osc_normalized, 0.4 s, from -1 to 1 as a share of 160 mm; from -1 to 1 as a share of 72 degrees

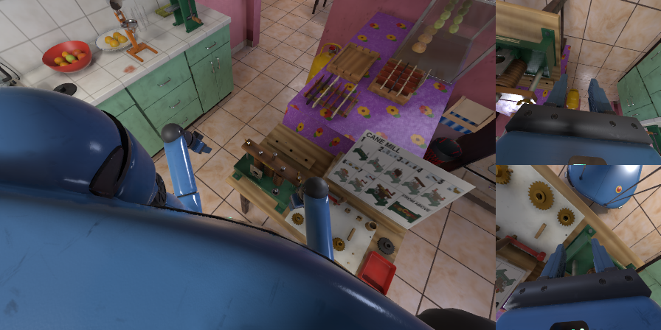R 355 -87 957, 0 0 -100, -59 81 0, 49. L 421 396 1014, 41 -11 -90, 26 97 0, 41. Base. Camera 88 26 1731, 41 19 -89, 41 -91 0

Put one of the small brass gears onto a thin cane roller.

[-0.013, -0.248, -0.494, 0.003, 0.002, -0.055, -0.04, 0.000, 0.000, 0.000, 0.000, 0.000, 0.000, 0.13, 0.000, 0.000, 0.000]
